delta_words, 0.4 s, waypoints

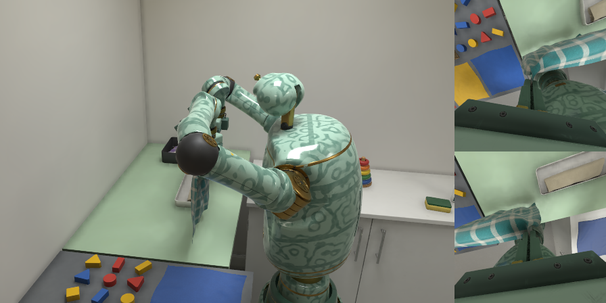R -27 562 1296, 0 100 1, 15 -1 99, 2. L -53 556 1087, -1 100 1, 64 0 77, 3. Base. Camera 857, 1 40 91, 100 -3 0

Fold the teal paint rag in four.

R right 11 down 37 near 2 tipaway 0 close 2 L right 10 down 40 tipaway 0 close 3 B500500500
